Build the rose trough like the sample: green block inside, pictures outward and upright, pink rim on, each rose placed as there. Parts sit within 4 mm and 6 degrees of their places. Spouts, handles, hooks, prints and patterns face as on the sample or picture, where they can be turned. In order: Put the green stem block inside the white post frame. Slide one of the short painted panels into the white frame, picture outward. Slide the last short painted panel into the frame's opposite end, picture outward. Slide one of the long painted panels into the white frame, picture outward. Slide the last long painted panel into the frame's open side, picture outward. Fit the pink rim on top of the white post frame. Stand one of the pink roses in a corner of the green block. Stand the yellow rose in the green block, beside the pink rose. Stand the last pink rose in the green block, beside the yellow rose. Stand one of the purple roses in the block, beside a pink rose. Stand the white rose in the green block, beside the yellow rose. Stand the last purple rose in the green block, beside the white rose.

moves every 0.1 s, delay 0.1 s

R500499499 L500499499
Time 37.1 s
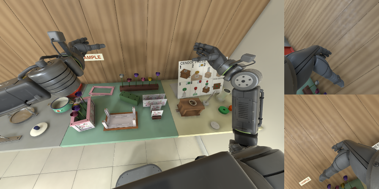C548 R559545355407504536534477591081t513490603i518589604m503590605r489590602l476588586e601607270 L456533345554503584584500446080t513510603i518411604m503410605r489410602l476412586e387552266

R499497499 L500498498
R499493498e500494501 L500493498e500494500
R499487498e500487500 L499487498e500487500
R500479498e500480500 L499479499e500480500
R500473498e501475502 L499474498e500476501
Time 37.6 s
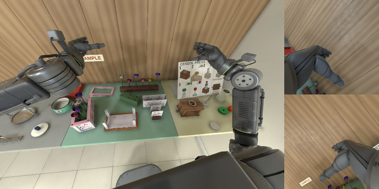C548 R558545355407504536534477591081t513490603i518589604m503590605r489590602l476588586e601608270 L456533345554503584584499446080t513510603i518411604m503410605r489410602l476412586e387552266

R500469499e502472504 L500469498e501474501
R500471499e501473503 L500471499e501474501
R500474499e500475501 L500474499e500475501
R499475498e500476500 L500475499e500476500
R499475498e500475501 L499475498e500476500
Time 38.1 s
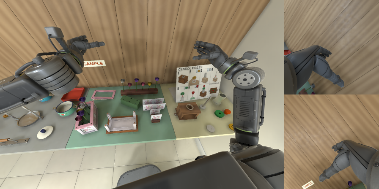C548 R559543355407504536534477591081t513490603i518589604m503590605r489590602l476588586e602607271 L456531345554503584584499446080t513510603i518411604m503410605r489410602l476412586e387552267

R499476498e500476500 L499476498e500477500
R500475499e500476501 L499476498e500477500
R500476499e499477500 L500477499e500477500
R500475499e500475501 L500474499e500476500
R499475498e500475500 L500475499e500476500
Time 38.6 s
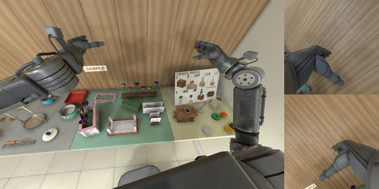C548 R559543355407504536534477591081t513490603i518589604m503590605r489590602l476588586e602607271 L456531345554503584584499446080t513510603i518411604m503410605r489410602l476412586e387552267

R499474498e500475500 L499474498e500475500
R499475498e499475500 L499475498e500476500
R500475499e499475500 L499475498e500475500
R500475499e499475500 L500476498e500475500
R500478499e498477498 L500479499e500476500
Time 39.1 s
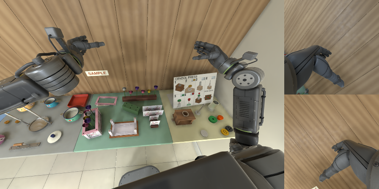C548 R559544355407504536534477591081t513490603i518589604m503590605r489590602l476588586e602608271 L456532345554503584584499446080t513510603i518411604m503410605r489410602l476412586e387552267

R499484498e498482497 L500484499e500482500
L499491498
R499496498 L499496498
hold
hold
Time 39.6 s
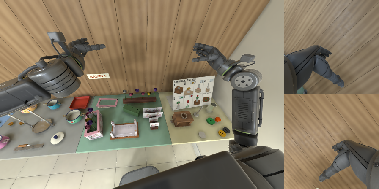C548 R558545355407504536534477591081t513490603i518589604m503590605r489590602l476588586e601607270 L456533345554503584584499446080t513510603i518411604m503410605r489410602l476412586e387552266

hold
hold
hold
B502504500
B505512500
B510522500
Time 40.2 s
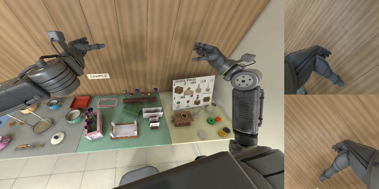C548 R558545355407503536534477591081t513490603i518589604m503590605r489590602l476588586e601607270 L455533345554504584584500446080t513510603i518411604m503410605r489410602l476412586e386552266

B514530500
B518538500
B521546499
B524552499
B526556499
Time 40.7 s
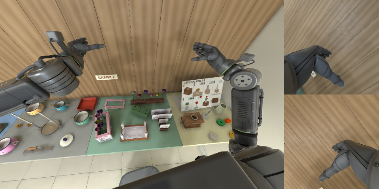C548 R558545355407504536534477591081t513490603i518589604m503590605r489590602l476588586e604607270 L455533345554503584584499446080t513510603i518411604m503410605r489410602l476412586e389552265

B527559500
B528562500
B528562500
B528561499
B527559499
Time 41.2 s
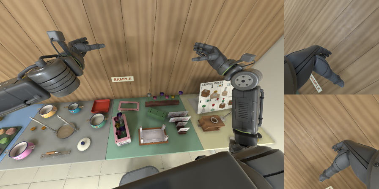C548 R559545355407504536534477591081t513490603i518589604m503590605r489590602l476588586e602607270 L456533345554503584584499446080t513510603i518411604m503410605r489410602l476412586e387552266

B526556499
B523550500
B520544500
B517536500
B513528499
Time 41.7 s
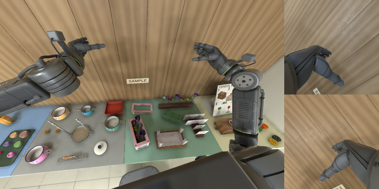C548 R559545355407504536534477591081t513490603i518589604m503590605r489590602l476588586e605607269 L456533345554503584584499446080t513510603i518411604m503410605r489410602l476412586e390552266

B509520500
B505511500
hold
hold
hold
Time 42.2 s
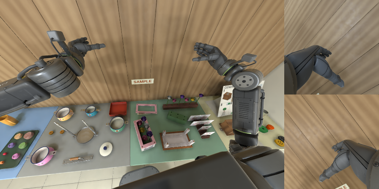C548 R559545355407504536534477591081t513490603i518589604m503590605r489590602l476588586e602607270 L456533345554503584584499446080t513510603i518411604m503410605r489410602l476412586e388552266

hold
hold
hold
hold
hold
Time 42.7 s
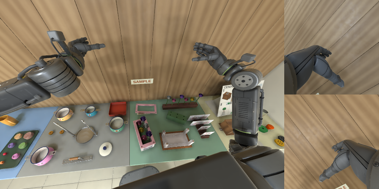C548 R559545355407504536534477591081t513490603i518589604m503590605r489590602l476588586e602607270 L456533345554503584584499446080t513510603i518411604m503410605r489410602l476412586e387552266

hold
hold
hold
hold
hold
Ri501500500r500493501l500499501
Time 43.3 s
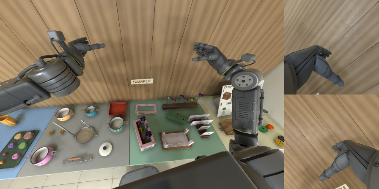C548 R558545355407504536534477591081t513490603i518589604m503590605r489590602l476588586e601607270 L456533345554503584584499446080t513510603i518411604m503410605r489410602l476412586e387552266

Rm501500500r500468497l501483506
Ri502500500m502500500r501447475l505456499
Rr502456458l506448476
Rr501478462l504466460
Rr501496480l501489469
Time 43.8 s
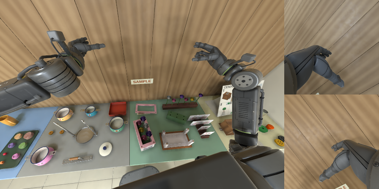C548 R558545355407504536534477591081t513490603i520589604m505590605r491537579l481543584e601607270 L456533345554503584584499446080t513510603i518411604m503410605r489410602l476412586e387552266

Rl500501486
Rl500501496
R501500498t500505501i500492501m500494500r500500496l500500497
R502500497t500511501m500489500
R505510496499500498500t500508501i500494500m500489500
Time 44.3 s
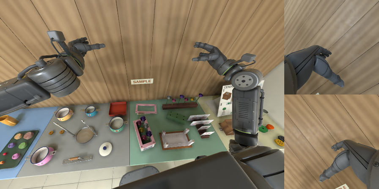C548 R559545355407504536534477591081t513491604i520587605m505588605r492533558l482533551e601607270 L456533345554503584584499446080t513510603i518411604m503410605r489410602l476412586e387552266

R507526495498501496500t500505500i500495500m500495500
R509543494496502492500t500503500i500498500
R510553494494502488500t500511501i500494501m500496500r500501499l501500499
R510558493492503486500t500503500i500498500m500498500r500501500l501500500
R509560494492503485500t500499500i500500499m500499500
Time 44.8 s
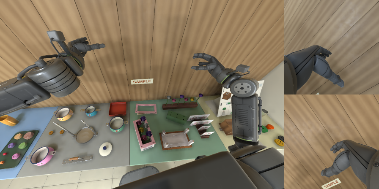C548 R562558353408513537534478591063t513502605i520577606m505578605r492534555l482533550e600611261 L456533345554503584584499446080t513510603i518411604m503410605r489410602l476412586e387552266

R508561494491503484500i500502500m500501500r500500501
R508561495491503484500
R508561495490503484500m500501500
R508561495490503485500
R508560495490503485500
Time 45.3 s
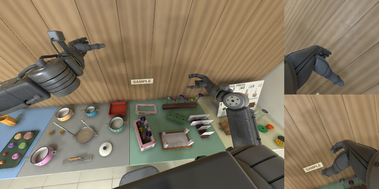C548 R566587352416539538534482592063t513502605i520578606m505577605r492534556l482533550e599612248 L456533345554503584584499446080t513510603i518411604m503410605r489410602l476412586e387552266

R508561495490503485500
R507561496490503485500
R507561496489503485500
R506561496489503485500
R506561496489503486500
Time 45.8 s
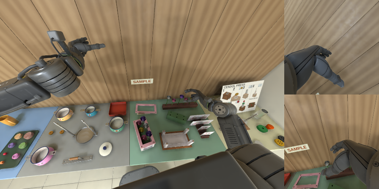C548 R570616350430562534534488593063t513502605i520578606m505577605r492534556l482533550e598613241 L456533345554503584584499446080t513510603i518411604m503410605r489410602l476412586e387552267

R505561496489503486500
R505561497489503486500
R504560497489503487500
R503558497490503488500
R502552498493502491500
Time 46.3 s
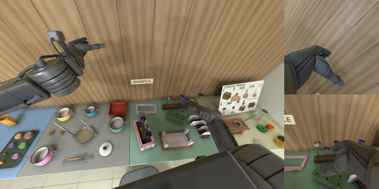C548 R573644349446581525537496593063t513502605i520578606m505577605r492534556l482533550e594616241 L456533345554503584584499446080t513510603i518411604m503410605r489410602l476412586e387552267

R502544498495501494500
R501535498
R501524499
R500514499
R500506499
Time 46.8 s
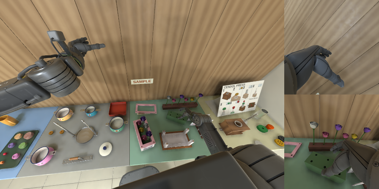C548 R574665348454587519538500592063t513502605i520578606m505577605r492534556l482533550e590619244 L456533345554503584584499446080t513510603i518411604m503410605r489410602l476412586e387552266

R500502499
hold
hold
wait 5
R500498498
hold
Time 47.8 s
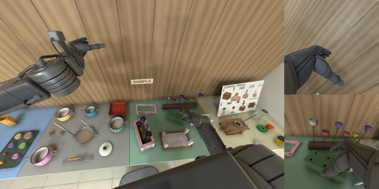C548 R574666348454587519538500592063t513502605i520578606m505577605r492534556l482533550e589619244 L456533345554503584584499446080t513510603i518411604m503410605r489410602l476412586e387552266

hold
hold
R498506500
R496513501
R496518501
R497520500
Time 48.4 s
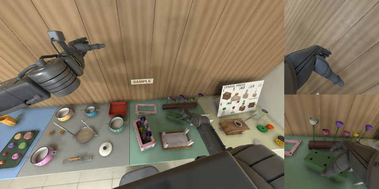C548 R574668349454587519538500592063t513502605i520578606m505577605r492534556l482533550e589619244 L456533345554503584584499446080t513510603i518411604m503410605r489410602l476412586e387552267

R498518499
R499513499
R500507499
hold
hold
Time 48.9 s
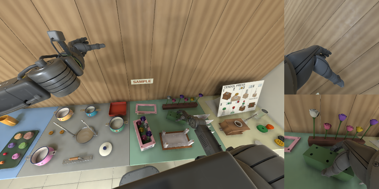C548 R573674349454587519538500592063t513502605i520578606m505577605r492534556l482533550e587620246 L456533345554503584584499446080t513510603i518411604m503410605r489410602l476412586e387552267

hold
hold
Rt500503500i500497500m500495500
hold
Rt500503500i500497500m500495500
Rt500503500i500497500m500495500
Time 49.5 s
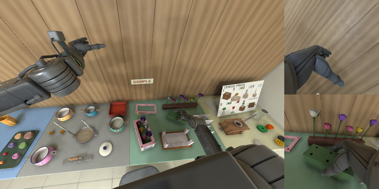C548 R573675349455587520538499592059t513503605i520575606m505574605r491534556l482533550e587620246 L456533345554503584584499446080t513510603i518411604m503410605r489410602l476412586e387552267

Rt500503500i500497500m500499500
Rt500503500i500497500m500501500
Rt500503500i500497500m500501500
Rt500504500i500502500
hold
Rt500504500
Rt500504500i500502500
hold
Ri500499500m500497500
Rt500512498i500494500m500493499r500500498l500500498
Rt501521496i499489500m500489498
Rt501522495m500489498r500500497
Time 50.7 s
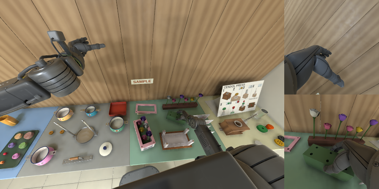C548 R573675349455587520538499592047t513513605i520572606m505572605r491534555l482533549e587620246 L456533345554503584584499446080t513510603i518411604m503410605r489410602l476412586e387552267

Rt501523495i499490499m500488498l501500498
hold
Rr500500498l501500498
Rr500500498l500500498
hold
Rr500500498l500500498
Rl501499502
Rm500490498
hold
Rl502499502
hold
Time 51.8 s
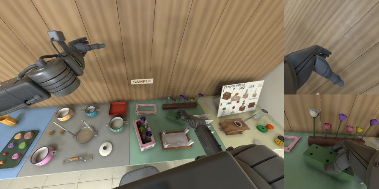C548 R573675349454587519538499592046t513513605i520572605m506572605r491534551l483530548e587620246 L456533345554503584584499446080t513510603i518411604m503410605r489410602l476412586e387552267

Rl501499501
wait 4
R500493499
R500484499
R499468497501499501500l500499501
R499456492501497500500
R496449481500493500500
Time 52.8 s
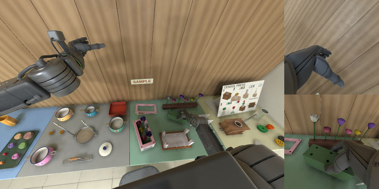C548 R573668348454587519538500593046t512513605i519572605m506572605r491534551l483530549e588620244 L456533345554503584584499446080t513510603i518411604m503410605r489410602l476412586e387552266

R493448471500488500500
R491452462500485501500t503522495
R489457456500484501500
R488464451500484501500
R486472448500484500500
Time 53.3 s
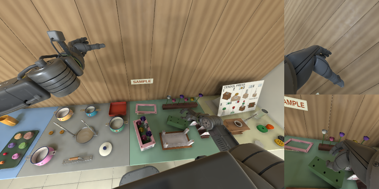C548 R570647334451587511520499598020t514531601i519563605m505563603r491534551l483529549e599610234 L456533345554503584584500446080t513510603i518411604m503410605r489410602l476412586e387552266

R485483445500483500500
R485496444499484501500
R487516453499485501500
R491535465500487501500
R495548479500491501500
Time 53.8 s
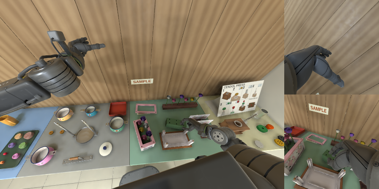C548 R564645311450587499496500600014t515535600i519562605m505562603r491534551l483529549e606596218 L455533345554503584584500446080t513510603i518411604m503410605r489410602l476412586e387552267

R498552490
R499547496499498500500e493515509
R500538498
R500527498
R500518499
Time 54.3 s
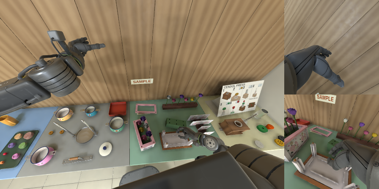C548 R563665307450586495490500599014t515535600i519562605m505561603r491534551l483529549e604599219 L455533346554504584584499446080t513510603i518411604m503410605r489410602l476412586e387552267

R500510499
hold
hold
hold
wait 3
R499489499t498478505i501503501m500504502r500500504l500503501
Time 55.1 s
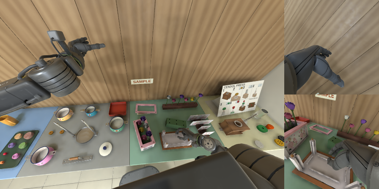C548 R563669307450586495490500600014t515535600i519562605m505561603r491534551l483529549e604601221 L455533345554503584584499446080t513510603i518411604m503410605r489410602l476412586e387552267

R500478500501501500500t498472505i501509501m500510502
R502464508501504500500t498471503i501514500m500515501
R504457519500507500500t499482500r500500502l500501500
R507464536500511500500m500506500
R510479549500513500500
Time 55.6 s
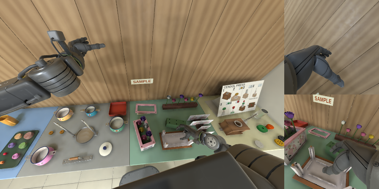C548 R564658311450587497494500600058t513505604i520575605m506575605r492534555l482532550e604599219 L455533345554503584584499446080t513510603i518411604m503410605r489410602l476412586e387552267

R512499554501514500500t500499500
R511515551501514499500
R508526537501511499500
R505530522500508499500
R502527509500505500500
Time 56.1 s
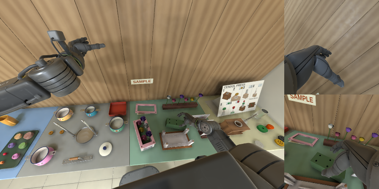C548 R568658332451587507514500599063t512501604i520577605m506577605r492534555l482532550e599610232 L455533345554504584584499446080t513510603i518411604m503410605r489410602l476412586e387552266

R500520502
R500511499
hold
R500501499
hold
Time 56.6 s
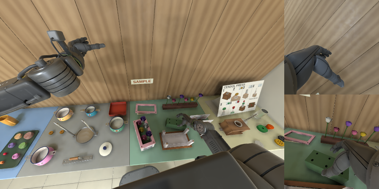C548 R569666335451587509518500598063t512501604i520577605m506577605r492534555l482532550e596613235 L456533345554503584584499446080t513510603i518411604m503410605r489410602l476412586e387552267

hold
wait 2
R500506499
R500512499
R500518499
R500519499
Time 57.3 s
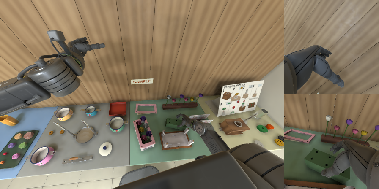C548 R569669335451587509518500598063t512501604i520577605m506577605r492534555l482532550e595614236 L455533345554503584584499446080t513510603i518411604m503410605r489410602l476412586e387552267

R500517499500499499500
R500512499
R500506499
hold
hold
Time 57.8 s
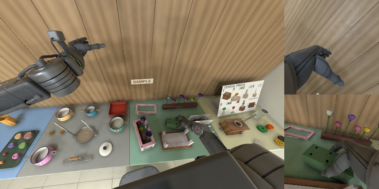C548 R569675335452587509517499599063t512501604i520577605m506577605r491533555l482532550e595615238 L456533345554503584584499446080t513510603i518411604m503410605r489410602l476412586e387552267

R499503499500500501500
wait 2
Rt500504500i500496500m500497500
Rt500506500i500494500m500495500
Rt500506500i500494500m500495500
Rt500506500i500494500m500495500
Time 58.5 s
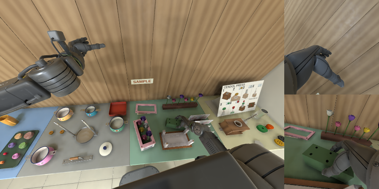C548 R569675336452587510517498598057t512504604i520573605m506574605r491533555l482532550e595615238 L455533346554503584584499446080t513510603i518411604m503410605r489410602l476412586e387552267

Rt500505500i500498500m500495500
Rt500505500i500500501m500495500
R499502498t500501500i500499500m500499500
Rt501509499i499494499m500496499r500501500l500500499
Rt501518498i499489499m500491498r500500498l500500498
Rt502523496i499487499m499488498l501500498
Rr500500497l501501498
Rt501524496i499487499m499488498l501501498
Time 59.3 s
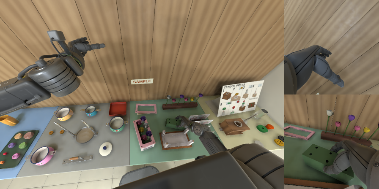C548 R569675335452587510517498598046t513511604i520569605m505569605r491533554l482533548e595615237 L455533345554503584584499446080t513510603i518411604m503410605r489410602l476412586e387552267

hold
Rt501524495r500500498l500500498
hold
hold
Ri499490499m500491498r500500498l501499501
hold
hold
R500502498m500490498l501499502
hold
Ri500491499
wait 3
R499493498
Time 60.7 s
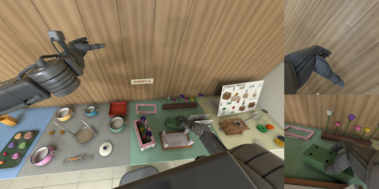C548 R569675335452587510517499599046t513512604i520570605m505570605r491534550l483532548e595615237 L455533345554503584584499446080t513510603i518411604m503410605r489410602l476412586e387552267

R500483499
R500466500l501498501
R500453499
R500442498l501499501
R499438496500499500500e511490493
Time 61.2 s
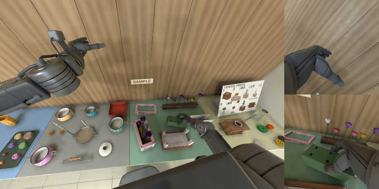C548 R569663335451587509517499598046t512512604i520570605m505571605r491534550l483530548e596613235 L456533345554503584584499446080t513510603i518411604m503410605r489410602l476412586e387552266

R497441485500495500500t503523495
R493451471500491501500
R490470455500487501500
R488489446500485501500
R487512445500485501500
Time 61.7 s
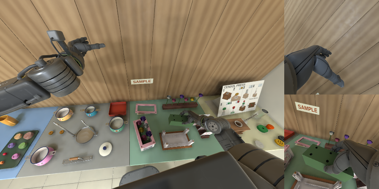C548 R567642324451587504506499600046t512512604i520571605m505571605r491534550l483530549e603605227 L456533345554503584584499446080t513510603i518411604m503410605r489410602l476412586e387552266

R489529452500486501500
R492544468500490501500
R496551483500494500500
R499548494
R500540497
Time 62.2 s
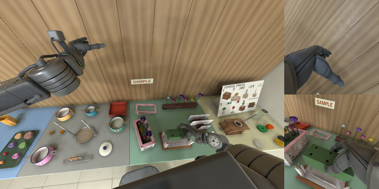C548 R563658308450587496490499600046t512512604i520571605m505571605r491534550l483530549e604599217 L455533346554503584584499446080t513510603i518411604m503410605r489410602l476412586e387552267

R500528498
R500519498
R500509498
R500504499
R500500499
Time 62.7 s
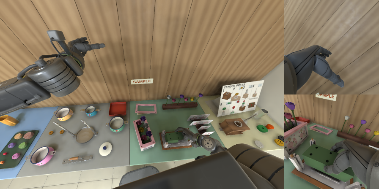C548 R563669308450587495490499599046t512512604i520571605m505571605r491534550l483530549e602602220 L455533345554503584584499446080t513510603i518411604m503410605r489410602l476412586e387552267

hold
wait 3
R500502498500501500500
R501506498500501499500
R501508498
R501507499
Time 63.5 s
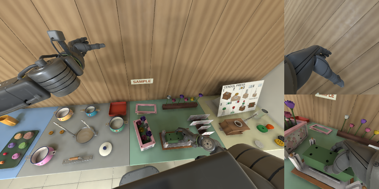C548 R563670307451587496491500600046t512512604i520571605m505571605r491534550l483530549e601603220 L455533345554503584584499446080t513510603i518411604m503410605r489410602l476412586e387552267

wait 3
R500499499
hold
hold
R500500499t501512498i500495500m500494499
Rt500499500i500499500m500499500
R500499499i500501500m500501500
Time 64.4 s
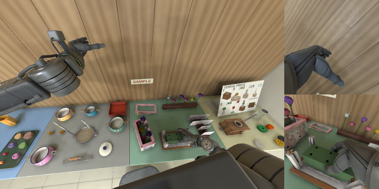C548 R564672308451587496491500600048t512511604i520571605m506571605r491534550l483530549e601603220 L455533345554503584584499446080t513510603i518411604m503410605r489410602l476412586e387552267

Rt500499500i500502500m500502500
Rt500499500i500503500m500503500
Rt500498500i500503500m500503500
Rt501490500i500508500m500508500r500500502l500501500
Rt501487500i500511500m500511500r500499502
Rt501490500i500507500m500507500r500500502
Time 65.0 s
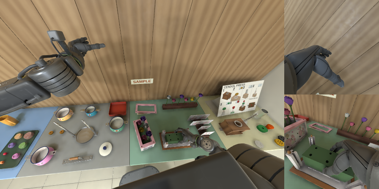C548 R564672308451587496491500600062t512503604i520578605m506578605r492534551l483530549e601603220 L455533345554503584584499446080t513510603i518411604m503410605r489410602l476412586e387552267

Ri500502500m500502500r500500502l500501500
hold
Rr500500502l500501500
Rr500500502
Rl500501501
hold
Rr500500501
Rr500501501
Rr500501501
R500495499t500506500i500495500m500495500
R500486499t500512500i500489500m500489500
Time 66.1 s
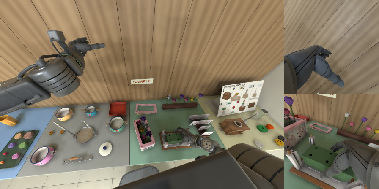C548 R564672308451587496491500600074t513496604i520583605m506582605r492534555l482532550e601603220 L455533345554503584584499446080t513510603i518411604m503410605r489410602l476412586e387552267

R502473499501501498500t500512500i500489500m500488500
R504460500501501494500t500512500i500489500m500488500
R510454500501500489500t500512500i500489500m500488500e501489486
R517455501502500484500t500511500i500488500m500488500
R525462502502500481500t500510500i500488500m500488500
